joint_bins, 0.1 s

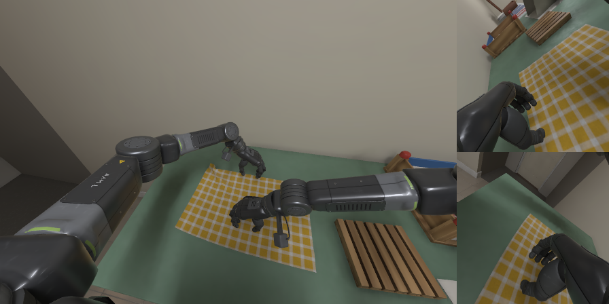R joints 91 29 -118 115 72 -28 10, 327 13 81, -2 0 -100, 11 99 0, 43, tips 15 18 124, 21 76 126, 4 76 126, -12 77 121, -28 79 110. L joints 76 16 -91 53 117 -57 -64, 555 23 77, -1 -1 -100, -2 100 -1, 44, tips 15 -17 124, 21 -76 125, 4 -77 125, -12 -77 122, -28 -78 109. Torso joints 393. Base. Head 12 42. Camera 75 17 632, 73 16 -67, 21 -98 0

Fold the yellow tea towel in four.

126 126 128 128 125 127 129 115 128 128 128 128 128 128 128 128 128 128 128 128 128 128 128 128 126 127 127 126 128 129 119 128 128 128 128 128 128 128 128 128 128 128 128 128 128 128 128 128 128 128 128 128
